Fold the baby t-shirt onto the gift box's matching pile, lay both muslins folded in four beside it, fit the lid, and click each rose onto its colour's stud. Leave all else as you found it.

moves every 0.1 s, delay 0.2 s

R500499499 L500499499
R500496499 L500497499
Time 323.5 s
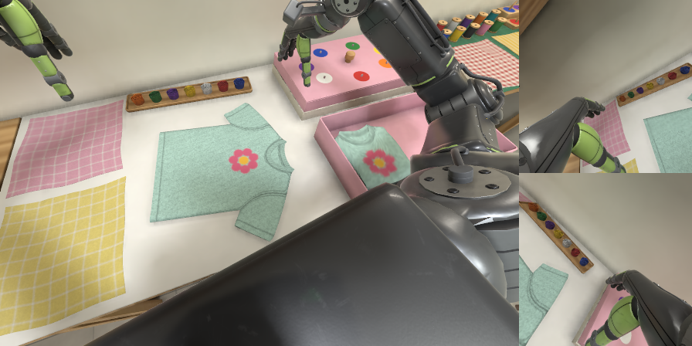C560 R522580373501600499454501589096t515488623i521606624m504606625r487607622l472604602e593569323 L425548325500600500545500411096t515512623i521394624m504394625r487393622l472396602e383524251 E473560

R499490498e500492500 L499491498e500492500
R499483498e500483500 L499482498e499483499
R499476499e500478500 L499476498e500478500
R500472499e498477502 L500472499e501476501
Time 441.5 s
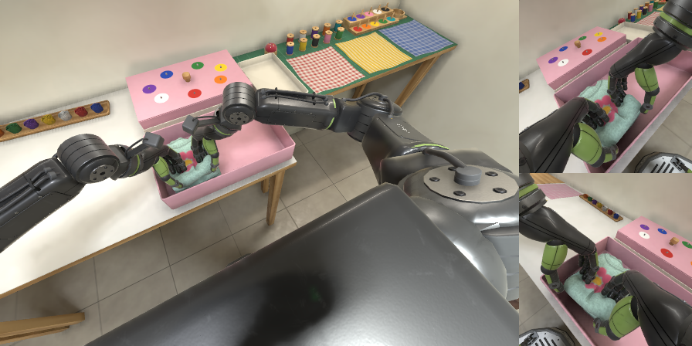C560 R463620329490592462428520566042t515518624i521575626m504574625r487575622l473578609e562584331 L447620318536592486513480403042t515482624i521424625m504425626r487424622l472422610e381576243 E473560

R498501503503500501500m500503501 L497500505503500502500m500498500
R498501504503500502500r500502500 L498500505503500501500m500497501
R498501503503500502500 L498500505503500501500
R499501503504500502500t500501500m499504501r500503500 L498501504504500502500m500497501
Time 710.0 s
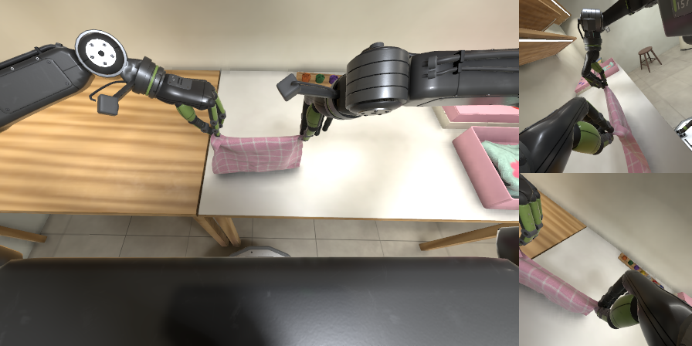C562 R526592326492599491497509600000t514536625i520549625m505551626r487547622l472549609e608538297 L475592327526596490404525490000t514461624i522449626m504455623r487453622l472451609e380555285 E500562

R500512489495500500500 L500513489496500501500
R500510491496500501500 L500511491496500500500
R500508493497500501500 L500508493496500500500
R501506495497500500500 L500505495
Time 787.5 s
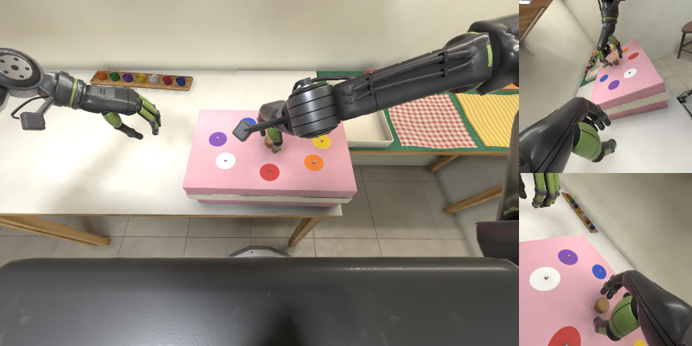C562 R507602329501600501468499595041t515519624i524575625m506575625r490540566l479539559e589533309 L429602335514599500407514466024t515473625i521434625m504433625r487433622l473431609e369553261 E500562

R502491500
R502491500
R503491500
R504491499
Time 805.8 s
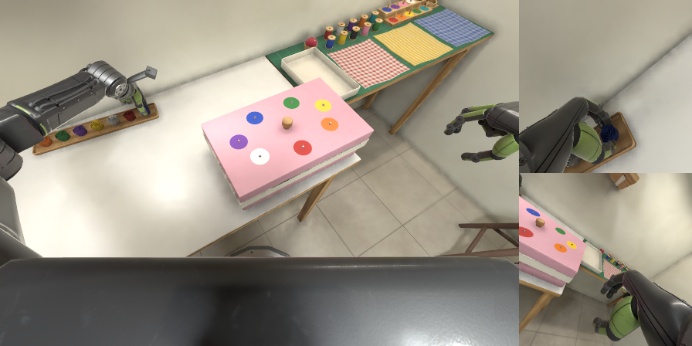C562 R604586314499597526474475593043t515518624i524576625m506576625r490540566l479539559e625566208 L399633388500600501544501410026t515475624i524434626m506433625r490459557l478459552e389566293 E500562

L499493499
L499492500
L499490500
L500489499
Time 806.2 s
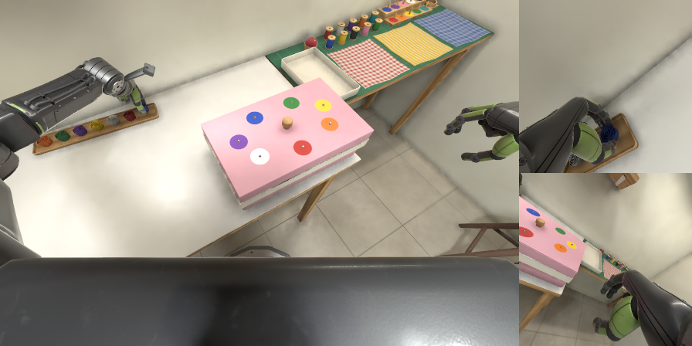C562 R604586314499597526474475593043t515518624i524576625m506576625r490540566l479539559e625566208 L398630388500600501544501410026t515475624i524434626m506433625r490457556l478458551e388565292 E500562

L502486498
L504483498500501500500
L505481497500502500500e495488497
L507479497500504500500e495489497
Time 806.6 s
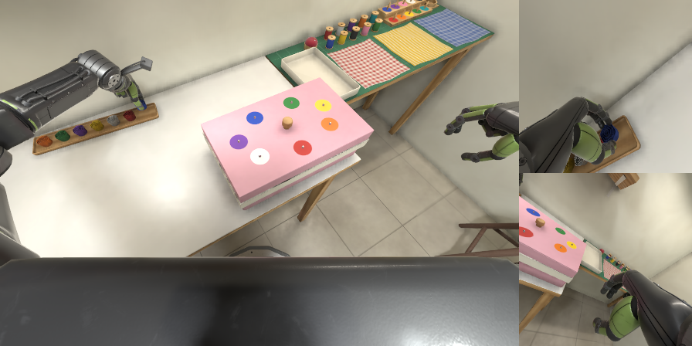C562 R604586314499597526474475593043t515518624i524576625m506576625r490540566l479539559e625566208 L399625387500600501544501410026t515475624i524434626m506433625r490457556l478458551e387563292 E500562

L510477496500504500500e495491496
L513476495500504499500e496491498
L515475494500504499500
L518474493500504500500
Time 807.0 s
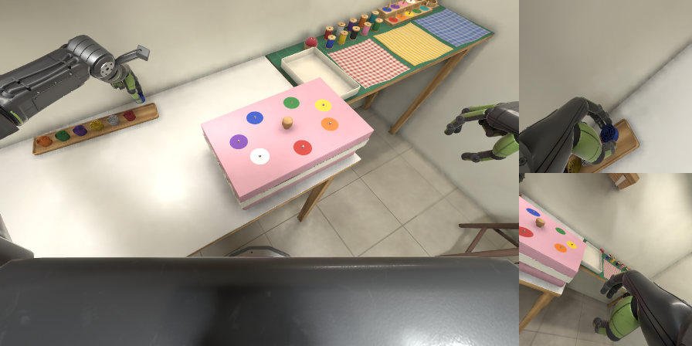C562 R604586314499597526474475593043t515518624i524576625m506576625r490540566l479539559e625566208 L403616386500600502539502408026t515475624i524434626m506433625r490457556l478458551e385559291 E500562

L521474492500506500500
L523474491500508500500
L526474490500509500500
L529475490499510500500
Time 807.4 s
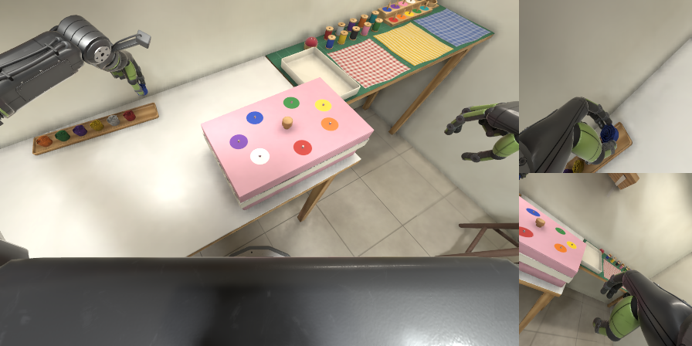C562 R604586314499597526474475593043t515518624i524576625m506576625r490540566l479539559e625566208 L411605383500600502531502405026t515475624i524434626m506433625r490457556l478458551e383555290 E500562

L533477488499510500500t504472490m500512496
L537478487500510499500
L540481486500510499500e505491507
L543483485500511500500
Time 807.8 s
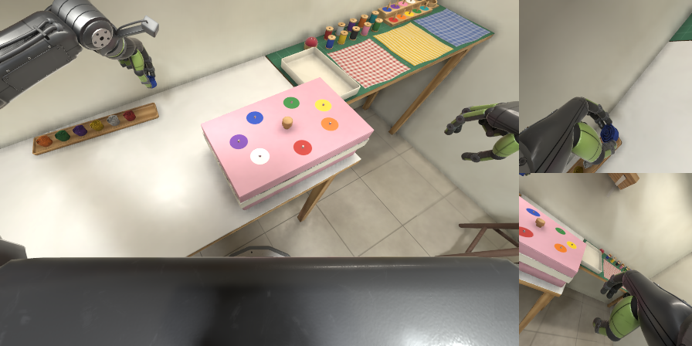C562 R604586314499597526474475593043t515518624i524576625m506576625r490540566l479539559e625566208 L424595378500600502517502402026t515474624i524434626m506432625r490457556l478458551e383552290 E500562

L546486484500512500500
L548489483499513500500
L549492482499514500500
L550494482500514499500e513496513
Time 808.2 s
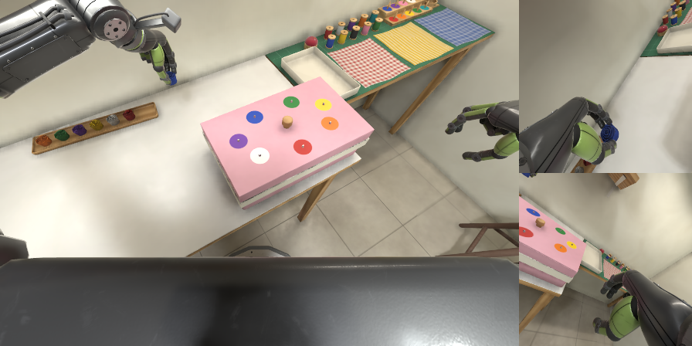C562 R604585314499597526474475593043t515518624i524576625m506576625r490540566l479539559e625566209 L443588372501600502501502400026t516474624i525433626m507432625r490457556l478458551e386549293 E500562

L549497483500513499500
L547498483500513500500
L544501484500511500500
L540502486500508499500
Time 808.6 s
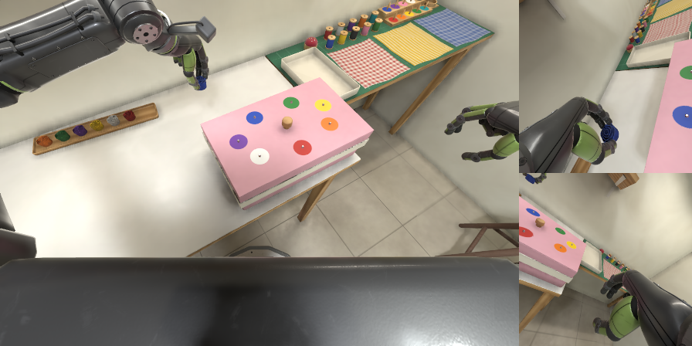C562 R604585314499597526474475593043t515518624i524576625m506576625r490540566l479539559e625566209 L465587364501600501480501402026t516474624i525433626m507432625r490457556l478458551e392548299 E500562

L536504487500507499500
L533505488500506500500
L528506489500506500500e518500511
L524506490500506499500
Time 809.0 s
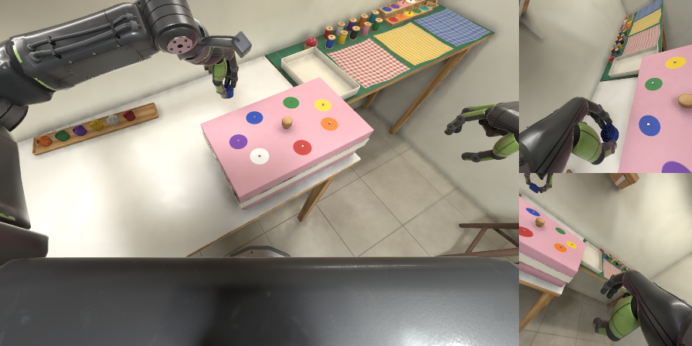C562 R604586314499597526474475593043t515518624i524576625m506576625r490540566l479539559e624566208 L482588358501600501468502405026t516474624i525433626m507432625r490457556l478458551e400549305 E500562

L519506492500505499500
L516506494500503500500
L512506495500502500500
L508506496
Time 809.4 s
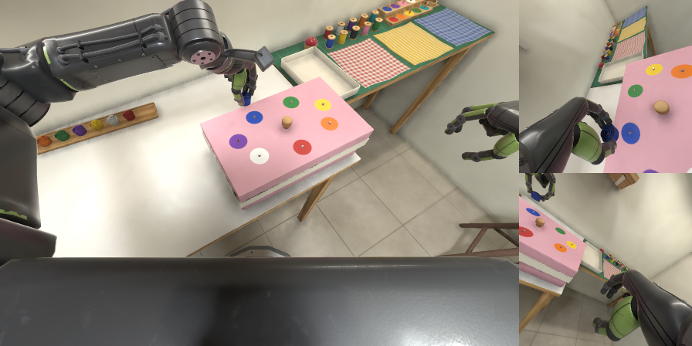C562 R604585314499597526474475593043t515518624i524576625m506576625r490540566l479539559e624566209 L492591355501600501461501408026t516474624i525433626m507432625r490457556l478458551e406550309 E500562

L505505497
L503504498t503473491i497516495m499513495
L501503499500501500500
L501503499
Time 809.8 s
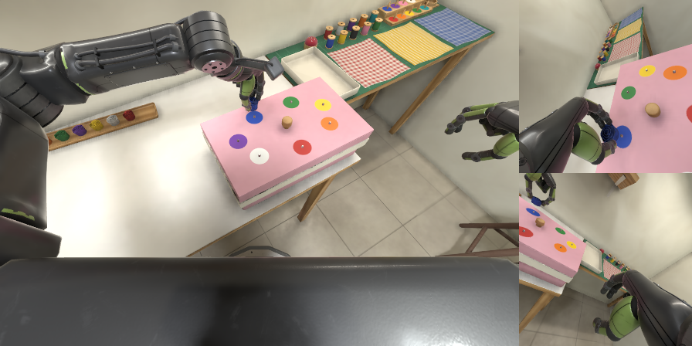C562 R604585314499597526474475593043t515518624i524576625m506576625r490540566l479539559e624566209 L496594353501600501460501408026t516474624i524433626m507432625r490457556l478458551e409551311 E500562

L500502498
L500502498
L500502499
hold
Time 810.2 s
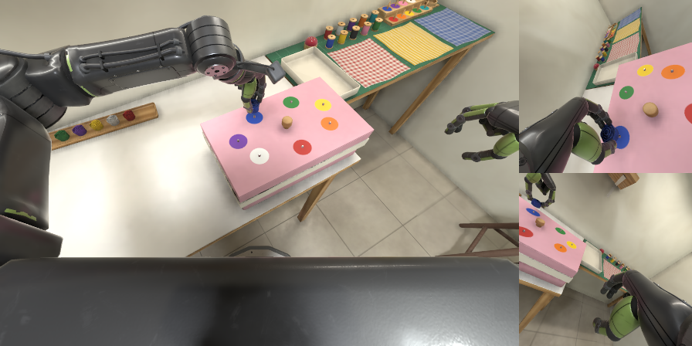C562 R604585314499597526474475593043t515518624i524576625m506576625r490540566l479539559e624566209 L496595353501600501459501409026t516474624i524433626m506432625r490457556l478458551e410552311 E500562

L499500499
hold
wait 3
L499502500
L500505500
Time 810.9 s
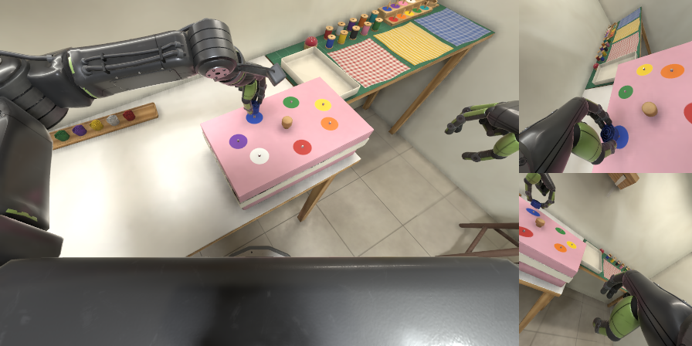C562 R604585314499597526474475593043t515518624i524576625m506576625r490540566l479539559e624566209 L497596353501600501459501409026t516474624i524433626m506432625r490457556l478458551e410553311 E500562

L500508500
L500508501
L499507500
L499505499
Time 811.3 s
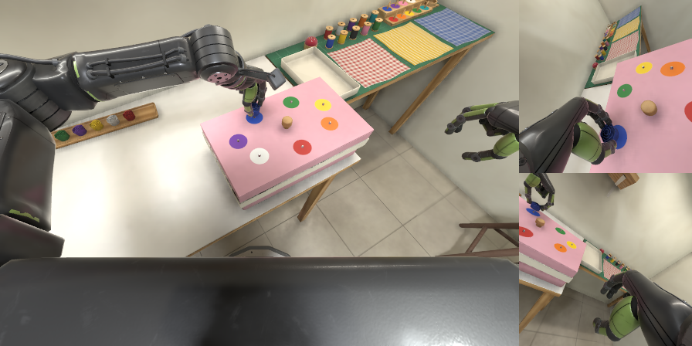C562 R604585314499597526474475593043t515518624i524576625m506576625r490540566l479539559e624566209 L497599353501600501459501409027t516474624i524433626m506432625r490457556l478458551e410554311 E500562

L499503499
L499502499
hold
L499500499
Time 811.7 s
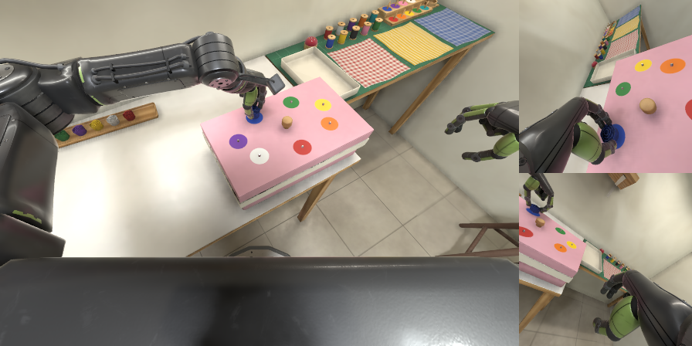C562 R604585314499597526474475593043t515518624i524576625m506576625r490540566l479539559e624566209 L497601354501600501459501409027t516474624i524433626m506432625r490457556l478458551e411556311 E500562

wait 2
L500500498t504464485i497520492m499517493
Lt505462484i497521492m499518493
L500499498
L499498499t505462483
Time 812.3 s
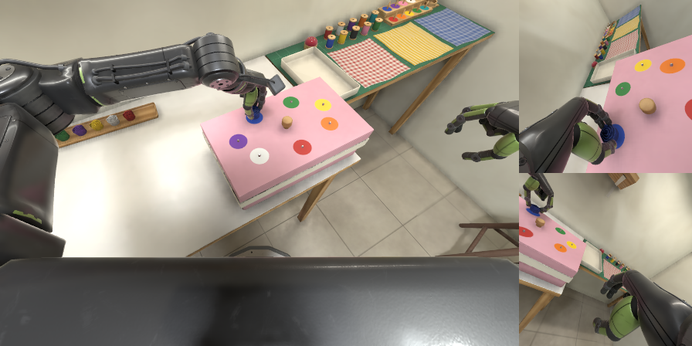C562 R604585314499597526474475593043t515518624i524576625m506576625r490540566l479539559e624566209 L497601353501600501459501409026t515474624i524434625m506432625r490457556l478458551e411556311 E500562

hold
hold
hold
hold
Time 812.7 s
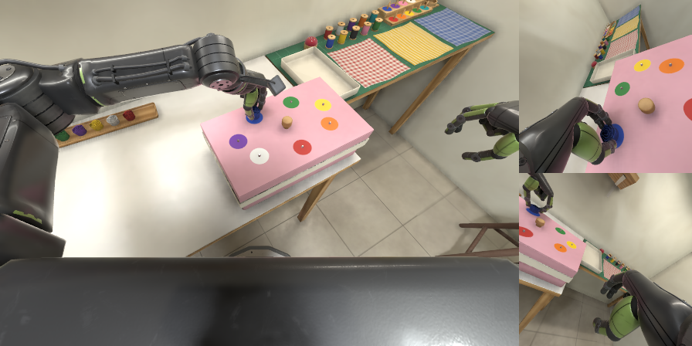C562 R604585314499597526474475593043t515518624i524576625m506576625r490540566l479539559e624566209 L497601353501600501459501409026t516474624i524433625m505432625r490457556l478458551e411556311 E500562

L499501499
L499502499
L499503499
L499503500
L499504500
L499504499
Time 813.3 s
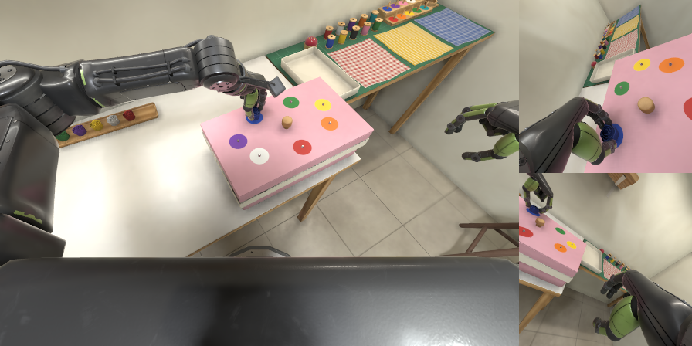C562 R604585314499597526474475593043t515518624i524576625m506576625r490540566l479539559e624566209 L497602353501600501459501409026t516474624i524433625m505432625r490457556l478458551e411556311 E500562

L499504499
hold
Lt503463484m500518492
L499502499
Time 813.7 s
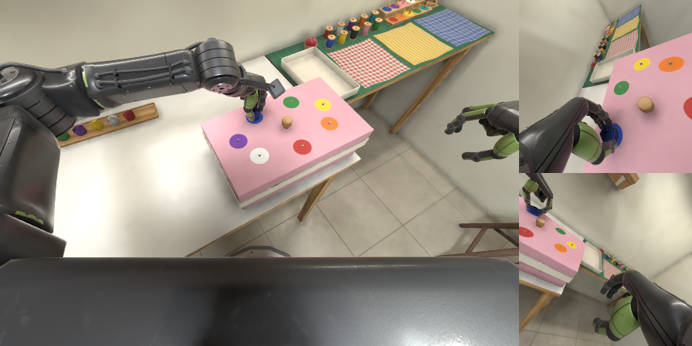C562 R604585314499597526474475593043t515518624i524576625m506576625r490540566l479539559e624566209 L497603353502600501459502409026t516474624i524433625m505432625r490457556l478458551e411557311 E500562

L499501500
L499502500
L499504500
L499505499501500500500
L498506499
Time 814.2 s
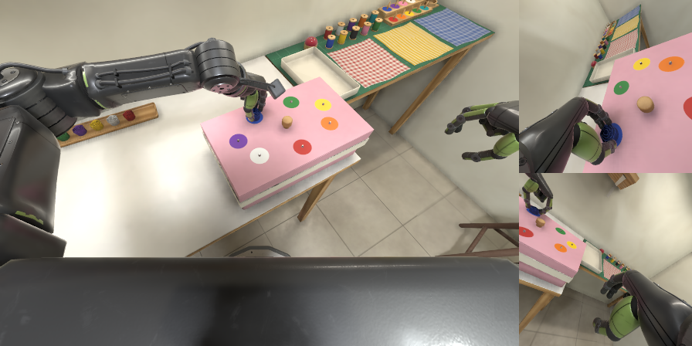C562 R604585314499597526474475593043t515518624i524576625m506576625r490540566l479539559e624566209 L497603353502600501459502409026t516474624i524434625m506433625r490457556l478458551e411557311 E500562

L498507500
hold
L499508500499499500500
L499508500498499501500
L498508499
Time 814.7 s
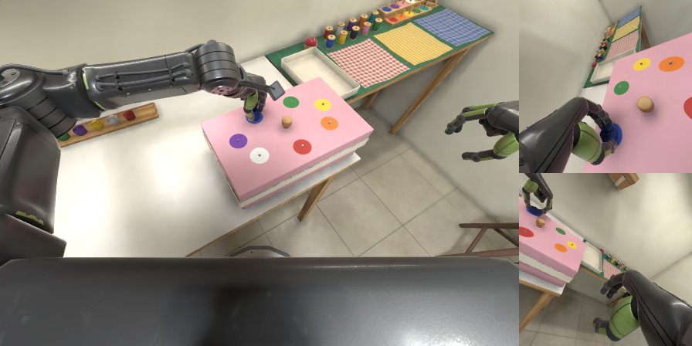C562 R604585314499596526474474593043t515518624i524576625m506576625r490540566l479539559e624566209 L497603354502600502459503409026t515474624i524434625m506433625r490457556l478458551e411558311 E500562

L498508499498499501500
L499500501500500500500
hold
hold
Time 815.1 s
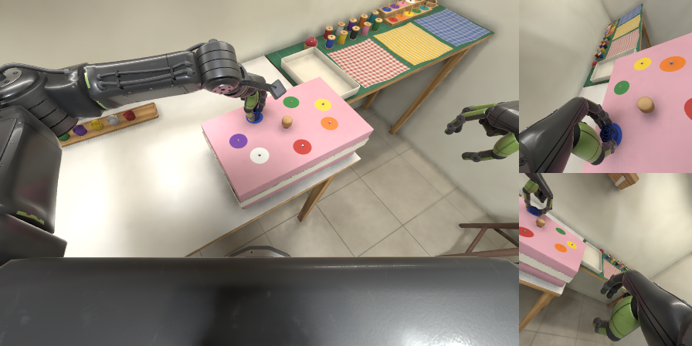C562 R604585314499596526474474593043t515518624i524576625m506576625r490540566l479539559e624566209 L497603354501600501461502408026t515474624i524434625m506433625r490457556l478458551e411557311 E500562

hold
hold
L499499500
L499498500
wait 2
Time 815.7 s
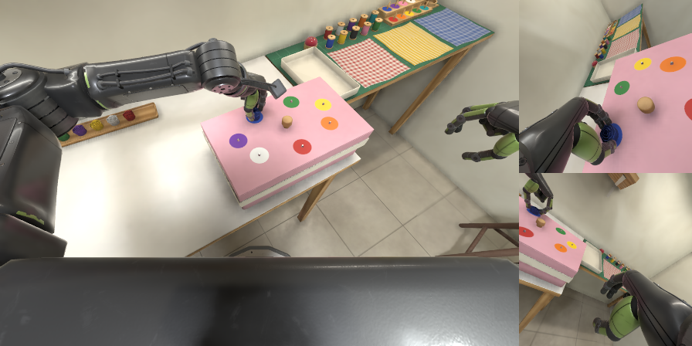C562 R604585314499597526474475593043t515518624i524576625m506576625r490540566l479539559e624566209 L497603354501600501460502408026t515474624i524434625m506433625r490457556l478458551e411557311 E500562

L499498499
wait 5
L498498499
hold
hold
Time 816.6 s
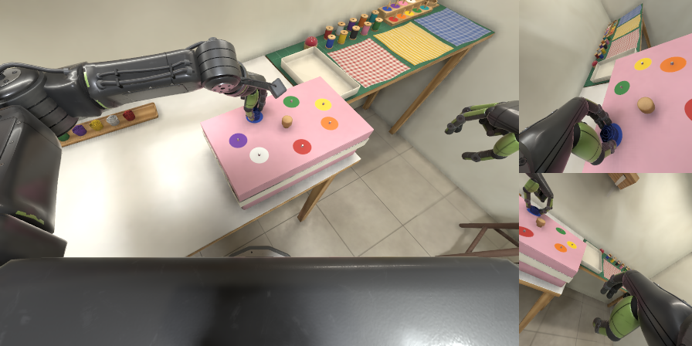C562 R604585314499597526474475593043t515518624i524576625m506576625r490540566l479539559e624565208 L497603354501600501460502408026t515474624i524434625m506433625r490457556l478458551e411557311 E500562

hold
L500500498
L501500497t503470489i498516495m500513495
Lt501489498i499505499m500505499
Lt500501500i500499500m500499500
Lt500503500i500497500m500497500
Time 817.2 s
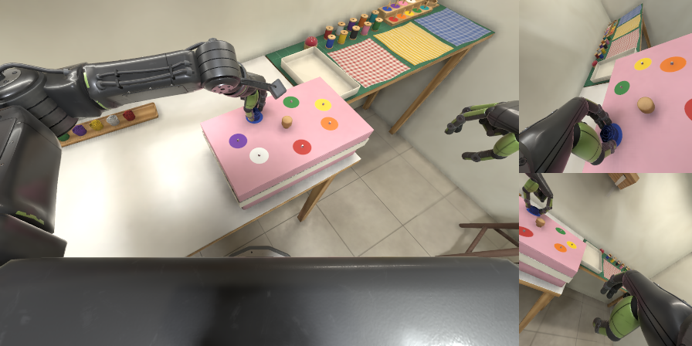C562 R604585314499597526474475593043t515518624i524576625m506576625r490540566l479539559e624565208 L497603353501600501460502408026t515474624i524434625m506433625r490457556l478458551e411557311 E500562

Lt500504500i500496500m500496500
Lt500505500i500494500m500494500r500502504l500502504
Lt500503500i500496500m500497500r500501504l500501503
Lt500501500r500502507l501502506
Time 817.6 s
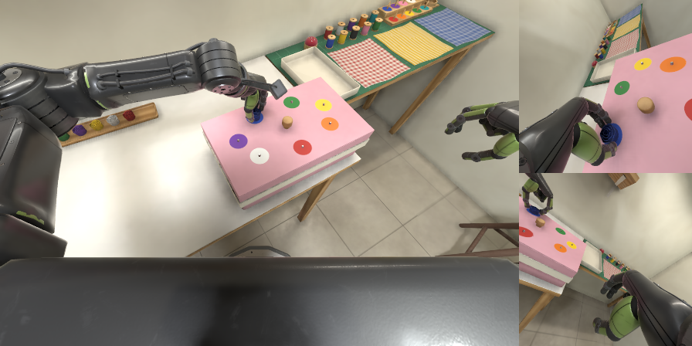C562 R604585314499597526474475593043t515518624i524576625m506576625r490540566l479539559e624566208 L497603353501600501460502408032t515477624i524431626m506430625r490457556l478458551e411557311 E500562

Lm500501500l501501504
Lt500499500r500500503l501501504
Lr500500502
Lr500500502l500500502
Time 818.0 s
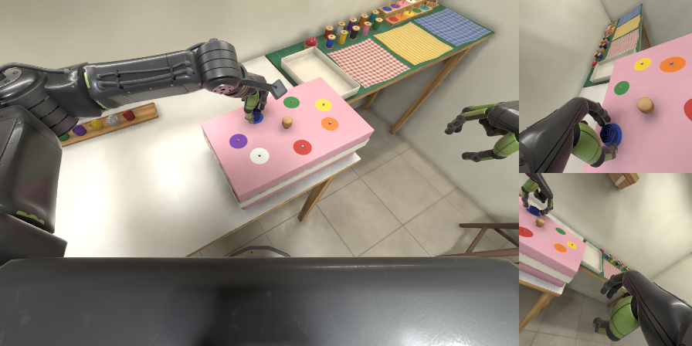C562 R604585314499597526474475593043t515518624i524576625m506576625r490540566l479539559e624566209 L498603353501600501460502408039t515481624i524426626m506426625r490460563l478461557e411557311 E500562

hold
Lr500500501
hold
L499498499
L499496499
L500495499
L500495499
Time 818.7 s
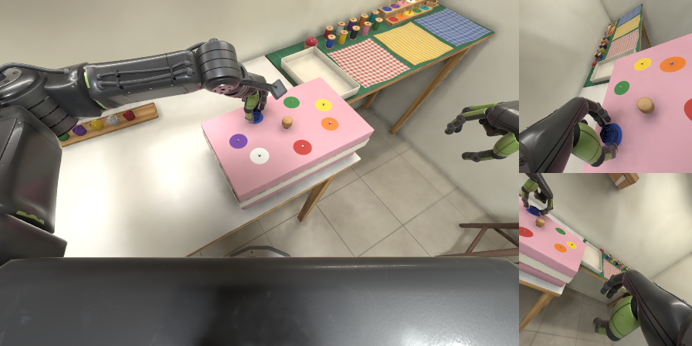C562 R604585314499597526474475593043t515518624i524576625m506576625r490540566l479539559e624566209 L497603353501600501460502408038t515480624i524426626m506427625r490460566l478461560e411557311 E500562

L500495499
L499494500
L499493500
L499492499
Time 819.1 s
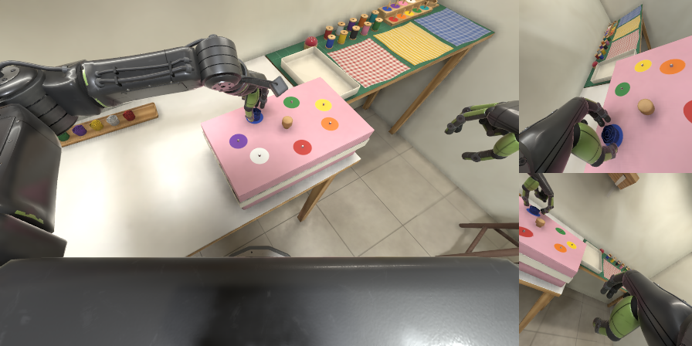C562 R604585314499597526474475593043t515518624i524576625m506576625r490540566l479539559e624566209 L498601353501600501460502408038t515480624i524426626m506427625r490460566l478461560e411556311 E500562

L499491499
L498490499
L498489500
L497489500500499500500
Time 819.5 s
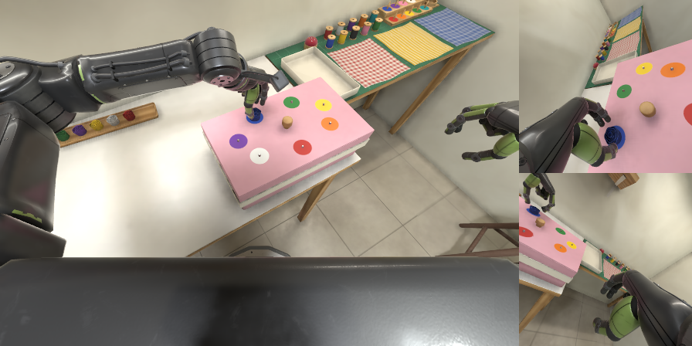C562 R604585314499597526474475593043t515518624i524576625m506576625r490540566l479539559e624566209 L498599353501600501460502408038t515480624i524426626m506427625r490460566l478461560e411555311 E500562

L495489500500498500500
L493489501500497500500
L490489502500497500500
L487489502500497500500
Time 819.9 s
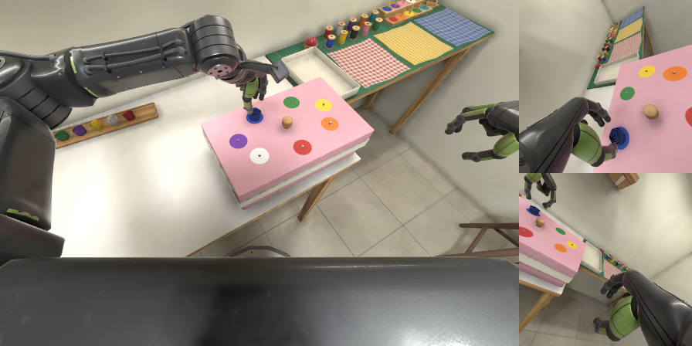C562 R604585314499597526474475593043t515518624i524576625m506576625r490540566l479539559e624566209 L497594353501600501461502408038t515480624i524426626m506427625r490460566l478461560e411553311 E500562

L483490503500497500500
L477491505500496500500e486492493
L472492506500494499500
L466494507500492499500
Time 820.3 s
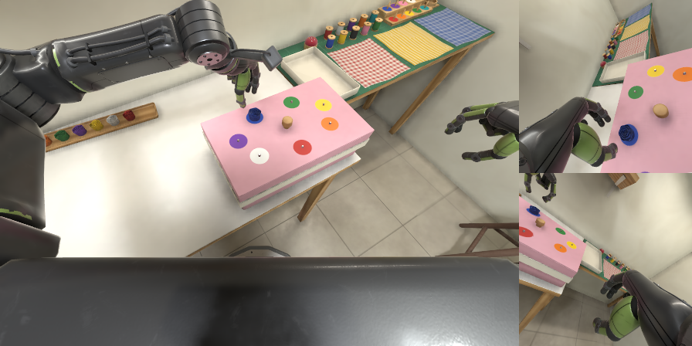C562 R604585314499597526474475593043t515518624i524576625m506576625r490540566l479539559e624566209 L492590355501600501466502406038t515480624i524426626m506427625r490460566l478461560e408551310 E500562

L461497508500491500500
L456498510500490500500
L454500511500489500500
L451502512500489500500
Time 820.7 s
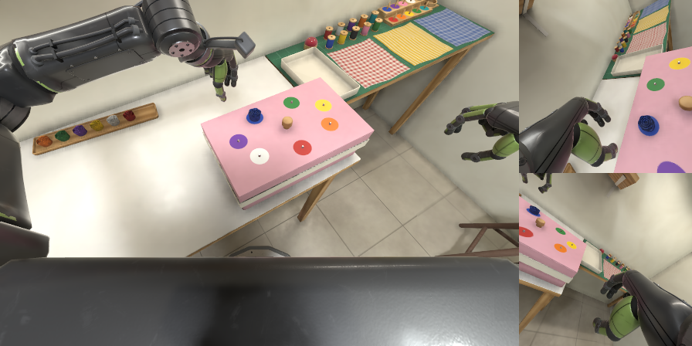C562 R604586314499597526474475593043t515518624i524576625m506576625r490540566l479539559e624566208 L478588358502600502476502403038t515480624i524426626m506427625r490460566l478461560e399550305 E500562

L450504512500490500500e479500481
L448506512500490500500e478499479
L447509512500489501500
L447511512500488501500
